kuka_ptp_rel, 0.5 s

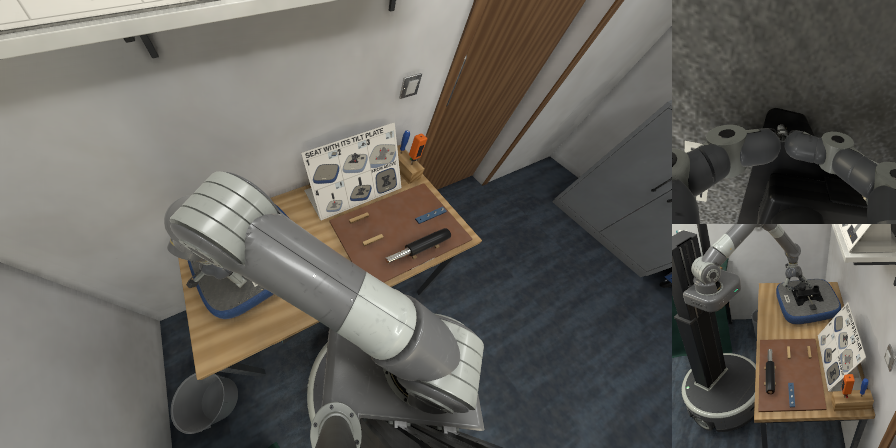R joints -71 54 -3 90 -15 42 7, 309 546 89, 9 -4 -100, 59 81 2, 3, tips 0 -15 158, 30 110 168, 0 11 161, -30 110 168. Torso joints 856. Base. Head 5 57. Camera 9 163 932, 54 5 -84, 9 -100 0

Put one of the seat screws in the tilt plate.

PTP_REL {A1 0.00, A2 0.29, A3 0.01, A4 -0.12, A5 0.04, A6 -0.20, A7 0.10}
GRIP(1.2)
SET_thumb({thumb_x 0.0, thumb_y -2.7, thumb_z 1.6})
SET_middle({middle_x 0.0, middle_y 3.9, middle_z 2.2})
